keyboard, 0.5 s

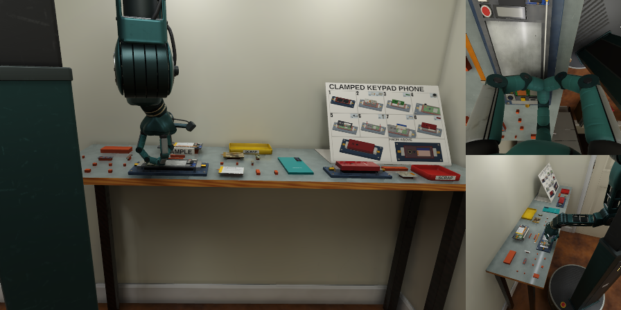R -211 268 813, -6 100 0, -45 -3 -89, 0, tips 0 -7 136, 6 4 136, -6 3 136. Base. Camera 296, 1 28 96, 100 -3 0

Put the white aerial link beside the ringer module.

> f1 j2
